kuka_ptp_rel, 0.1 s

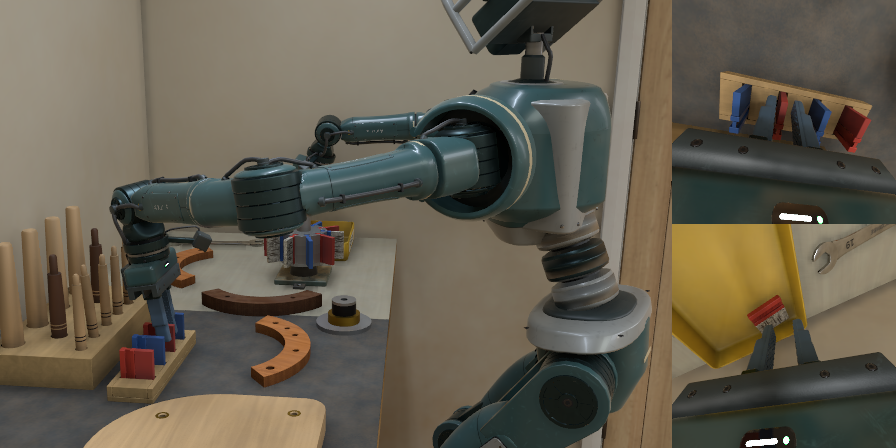R joints 82 37 -87 61 -105 68 -84, 659 -300 829, 34 -3 -94, 88 36 31, 24. L joints 80 63 -91 79 94 -88 -140, 461 418 798, -16 -7 -98, -41 91 0, 21. Torso joints 306. Base. Camera -347 1281 1271, 49 -84 -25, -86 -50 1

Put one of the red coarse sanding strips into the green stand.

R: PTP_REL {A1 0.44, A2 -4.15, A3 0.34, A4 -7.16, A5 3.19, A6 5.88, A7 1.29}
L: PTP_REL {A1 0.06, A2 -0.02, A3 0.02, A4 0.02, A5 -0.01, A6 -0.08, A7 0.05}
L: GRIP(2.3)
